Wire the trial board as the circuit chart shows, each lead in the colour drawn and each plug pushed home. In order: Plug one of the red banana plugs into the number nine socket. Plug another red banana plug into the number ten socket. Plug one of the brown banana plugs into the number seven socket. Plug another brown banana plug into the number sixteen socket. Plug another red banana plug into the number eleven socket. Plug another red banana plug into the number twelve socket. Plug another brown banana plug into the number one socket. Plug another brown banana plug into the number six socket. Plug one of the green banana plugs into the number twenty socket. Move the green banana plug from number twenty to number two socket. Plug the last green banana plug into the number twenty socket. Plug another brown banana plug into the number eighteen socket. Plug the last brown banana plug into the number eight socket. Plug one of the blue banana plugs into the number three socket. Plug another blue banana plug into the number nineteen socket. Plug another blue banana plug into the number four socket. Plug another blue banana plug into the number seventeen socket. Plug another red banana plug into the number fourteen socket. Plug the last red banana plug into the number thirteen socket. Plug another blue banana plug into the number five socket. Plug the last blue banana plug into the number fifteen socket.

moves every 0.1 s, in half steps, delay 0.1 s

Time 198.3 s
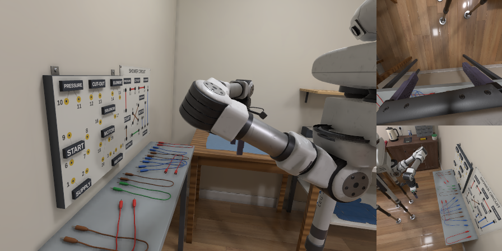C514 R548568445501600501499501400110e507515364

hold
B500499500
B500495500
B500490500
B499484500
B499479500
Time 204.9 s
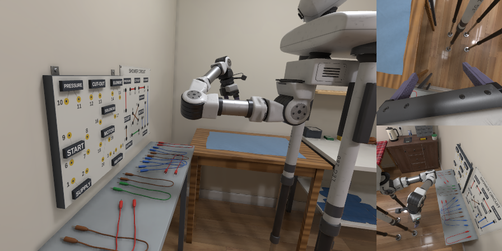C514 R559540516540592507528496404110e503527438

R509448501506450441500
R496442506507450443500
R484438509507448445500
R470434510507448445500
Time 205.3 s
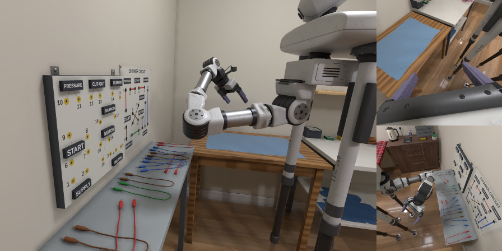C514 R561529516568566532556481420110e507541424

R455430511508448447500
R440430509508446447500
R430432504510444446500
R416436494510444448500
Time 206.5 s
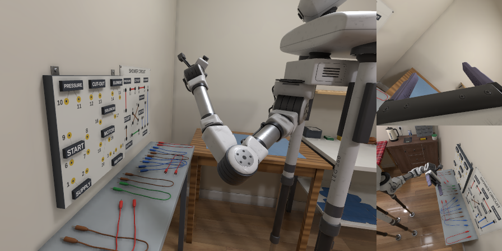C514 R505493501504486599544411486110e536557381

R397506399513454449500
R408516391515454451500e594436427
R416524386515454449500e605416428
R427532381517456448500e612394436
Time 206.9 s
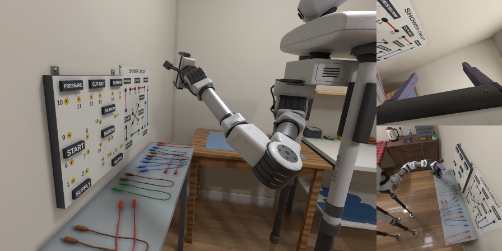C514 R483494479464482591512402486110e555547364

R439538377519458450500e614380450
R453546375519460450500e613378467
R465552373521462449500e605380487
R479558372524462450500
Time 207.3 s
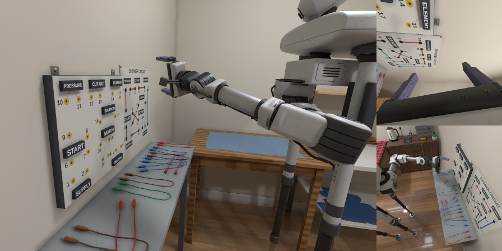C514 R470502452432491573481406471110e579524354

R490562373526464450500
R506566378527466449500
R520570380531466448500
R535572388535466446500
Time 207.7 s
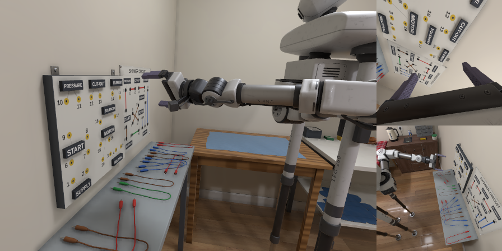C514 R468515425415508552460426445110e600505355

R547572394538468448500
R564572405540470449500
R576570416545472450500e577482529
R562552444536480463500
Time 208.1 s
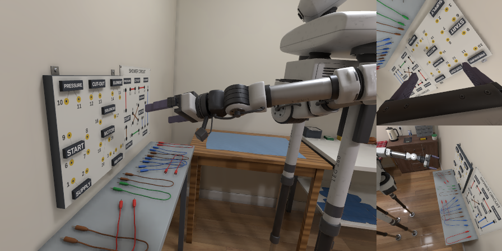C514 R478531401412529537454464418110e617493362

R528524476518492484500
R505506496
hold
hold
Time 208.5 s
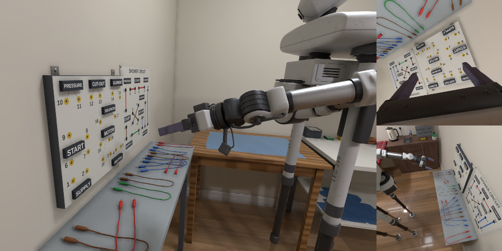C514 R487538394414538535458487410110e625494364

hold
R498498501
R492494501501498502500
R484488497500496506500
R475484494501494510500e484498495
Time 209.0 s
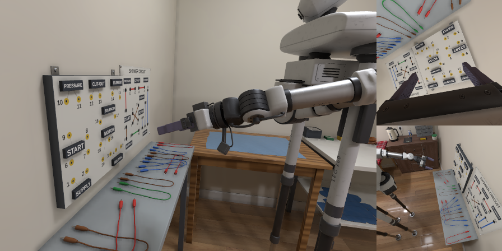C514 R486537394414537534459486410110e624494364

R465480490502492512500e477498493
R456476483502488514500e473500490
R450474476501484516500
R446478469501478515500
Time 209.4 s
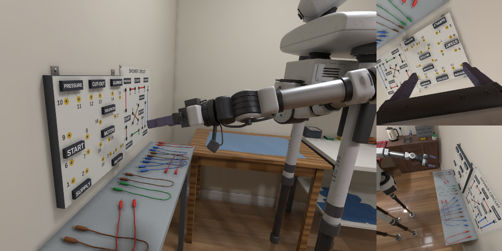C514 R477532391408528528467484407110e620494362

R443484462497474511500e456504487
R443492455496470508500e449508487
R445508448494466500500e446508488
R451526447493464492500e442506490
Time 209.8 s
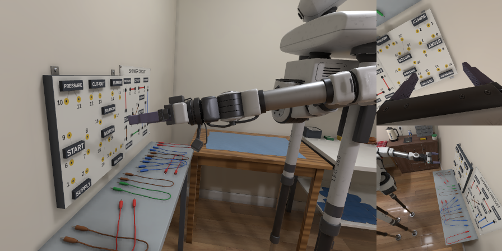C514 R465530382403521508488480403110e610495359

R460544448490464482500e438508491
R469560451487464473500e435508494
R482578459488468462500e432508497
R498588469488472451500e433504501
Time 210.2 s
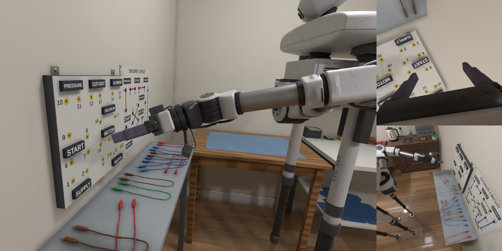C514 R457541371409537481509473404110e597497357

R511586475490476444500e434506503
R519580481494480443500e438508503
R525566486500484443500e443506506
R529552491507488445500e450504508
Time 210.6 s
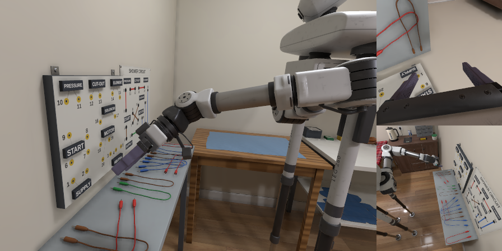C514 R460560366435568465511463408110e583499357

R530538501515490449500e454504509
R529528512518494452500e458508507
R528520522522500457500e461506509
R527514531523504461500
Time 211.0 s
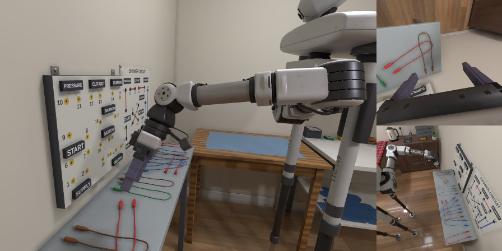C514 R466568367467590471503470405110e573500359

R524506536524506465500
R521500539524508469500
R516498537521510474500e475504508
R512496532519510481500e479500507
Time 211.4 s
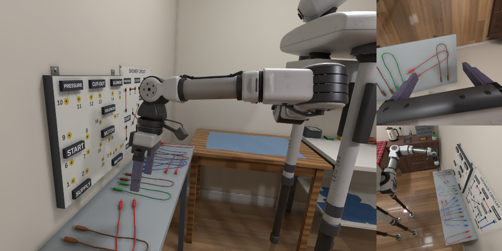C514 R471569375490599489492489401110e566502360

R510494524515506487500e487500504
R508494518510504491500
R506498511506502494500
hold
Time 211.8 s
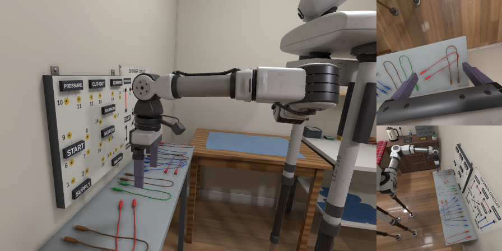C514 R473568380499600499487499401110e562502361

hold
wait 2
R504506532499500498500
R508512571e484492509
R512516599499498496500e475490514
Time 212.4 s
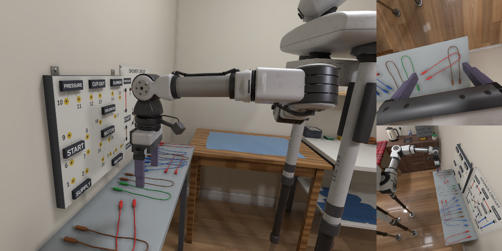C514 R474568383501600500487500401110e562503361

R514518613498498494500e464494518
R516520619500498494500e457494523
R516520621501498496500
R516520621501496496500
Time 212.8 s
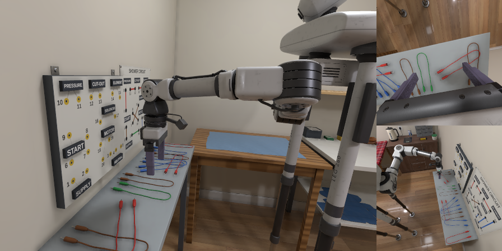C514 R476572406504600499488500401110e554501365

R516520621501496496500e439502539
R516520619500498494500e437500544
R516520619e435502551
R514520620501498496500e434508555
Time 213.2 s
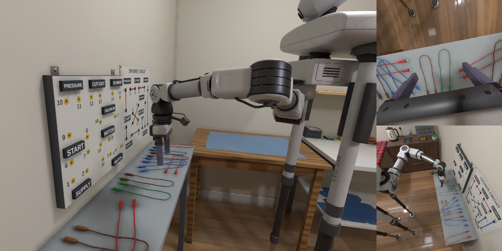C514 R480576433508600499490500400110e541501373

R514520620501496496500e432512562
R515520622501498496500e434512568
R515518622501498496500e434516576
R514518620501498496500e438518581
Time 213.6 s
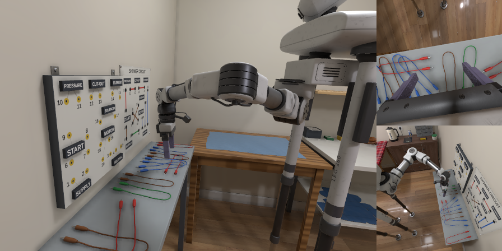C514 R483581459511599499492500400110e526503387

R514518613501498496500e446514581
R512514593501498496500
R509510566
R506506536
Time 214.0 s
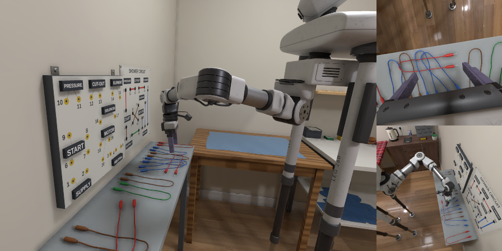C514 R486585483515599498494499400110e514506404

R502502514
hold
hold
R486500534501498510460
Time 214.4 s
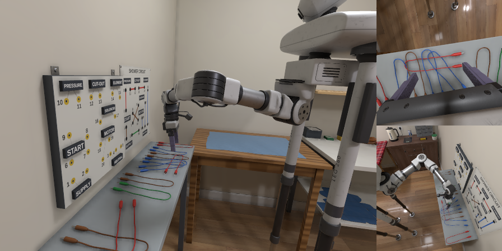C514 R487585488515599499494500400110e512507407

R471502571501498521460e481490557
R461504599501498529460e476486581
R457502613503498535460e477490592
R455500620504498537460e481492603
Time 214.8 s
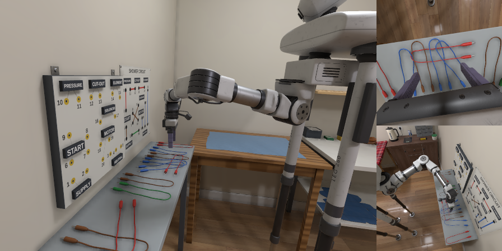C514 R481586501502600499495499400093e509506418

R454500622502498539460e487492609
R452500623502498539460e493500614
R452498623502498539473e499508614
R454498622504498537500e507510618
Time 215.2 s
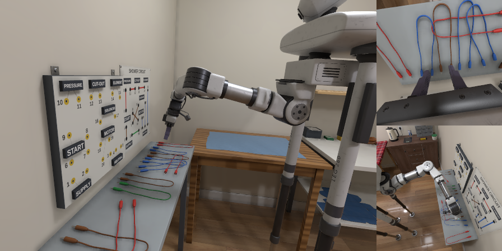C514 R471586528475597500497499400039e505505442

R455502620504498537500e515516617
R456518611502498537500e521532615
R462538597502500531500e524542606
R476552561502500520500
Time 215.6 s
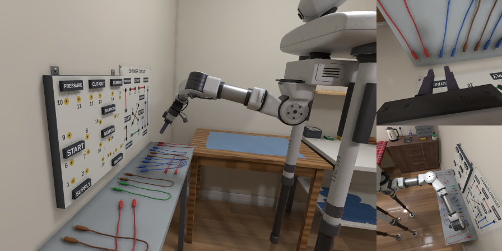C514 R461588553450586500498499400026e508510468

R489554525
R497538503
R497516499
hold
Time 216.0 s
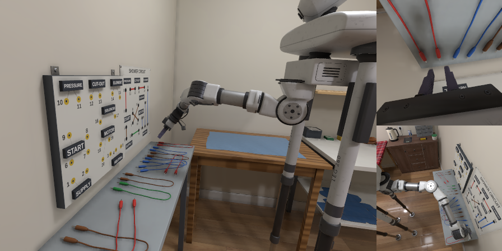C514 R458598561442582501499500400026e510518477

hold
R509528495500502500500
R514556491500504500500
R510560492500504500500e499524503
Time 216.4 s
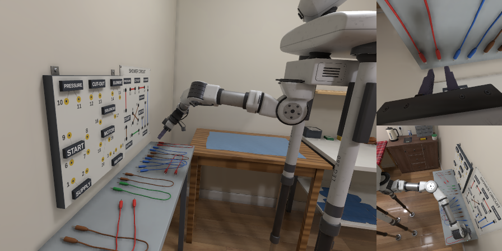C514 R459601561442582501498500400026e510519477

R505544496
R501524497
hold
hold
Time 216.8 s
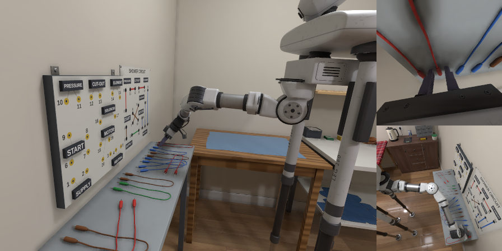C514 R460611560442582502496500400026e510524477

R500502500500500500474
hold
hold
hold
hold
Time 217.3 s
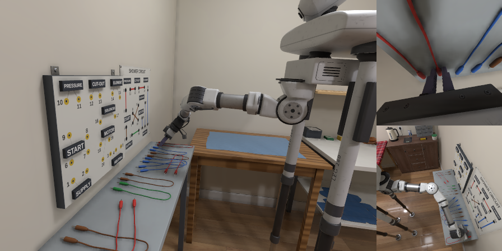C514 R460611559442581502496500400011e510524477

hold
hold
hold
R507472489
R515440474
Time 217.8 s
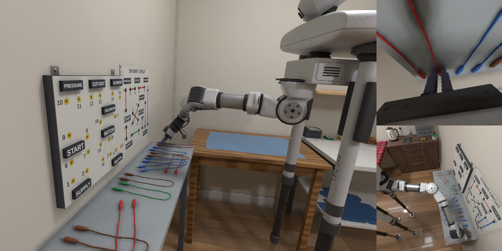C514 R461610559442581502496500400010e510524477

R521412462e489428453
R526400456497500499500e494420449
R522394451e497420440
R517396442e501422432
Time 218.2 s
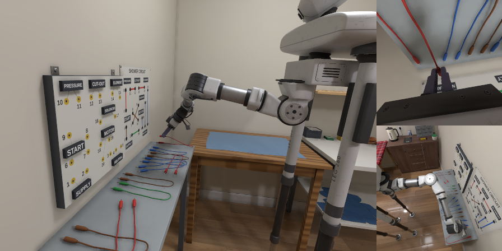C514 R465591551442582503496500400010e508510467

R510402434498502501500e499446418
R504408429e494478410
R493412422e495488401
R487414416500502500500e499496399
